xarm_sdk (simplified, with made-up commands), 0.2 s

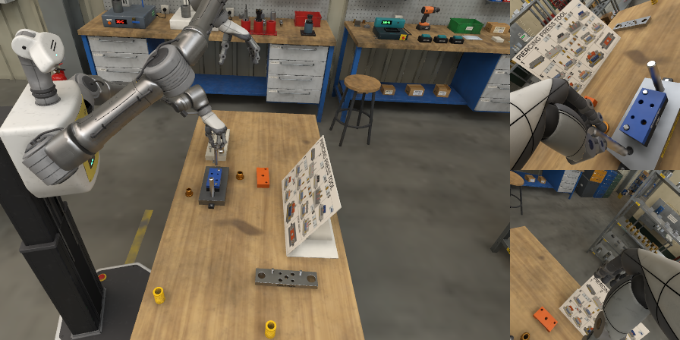R 659 129 573, 0 0 -100, 100 0 0, 104, tips 9 -10 133, 25 112 135, 7 113 135, -11 113 131. L 576 200 163, 0 0 -100, -71 71 0, 6, tips 16 -38 134, 26 -59 136, 7 -61 135, -11 -46 60. Base. Camera 424 -1035 1031, 20 75 -63, 97 -24 3
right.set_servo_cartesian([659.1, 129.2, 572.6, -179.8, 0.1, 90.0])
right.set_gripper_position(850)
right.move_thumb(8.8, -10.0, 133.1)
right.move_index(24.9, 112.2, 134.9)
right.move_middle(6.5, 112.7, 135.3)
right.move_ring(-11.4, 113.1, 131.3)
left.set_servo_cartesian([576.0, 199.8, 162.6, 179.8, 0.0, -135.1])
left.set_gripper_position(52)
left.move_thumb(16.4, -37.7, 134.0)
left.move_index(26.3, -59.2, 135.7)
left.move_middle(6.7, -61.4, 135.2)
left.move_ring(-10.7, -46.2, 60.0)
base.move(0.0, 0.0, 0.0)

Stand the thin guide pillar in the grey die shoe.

right.set_servo_cartesian([658.9, 129.6, 572.7, -179.9, 0.1, 90.0])
left.set_servo_cartesian([574.3, 194.1, 146.5, 180.0, 0.0, -135.1])
left.set_gripper_position(0)
left.move_thumb(16.5, -52.8, 128.0)
left.move_index(23.8, -49.9, 132.2)
left.move_middle(6.0, -54.6, 131.6)
left.move_ring(-10.7, -45.8, 60.1)
